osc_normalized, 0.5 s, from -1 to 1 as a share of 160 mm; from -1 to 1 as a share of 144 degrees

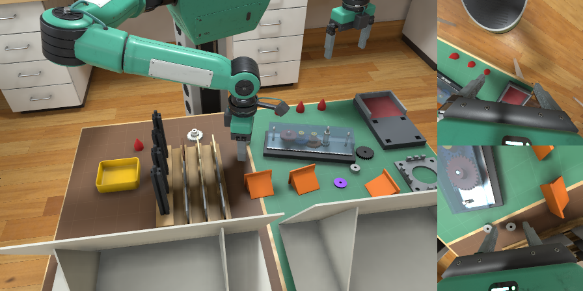R 565 -174 35, 0 0 -100, 82 -57 0, 57. L 451 217 153, 0 0 -100, 0 100 0, 110. Camera 1158 -494 673, -67 29 -68, 43 90 -5

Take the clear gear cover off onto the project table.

[0.174, 0.507, 0.325, 0.000, 0.000, 0.000, -0.34, 0.000, 0.000, 0.000, 0.000, 0.000, 0.000, -1.00]
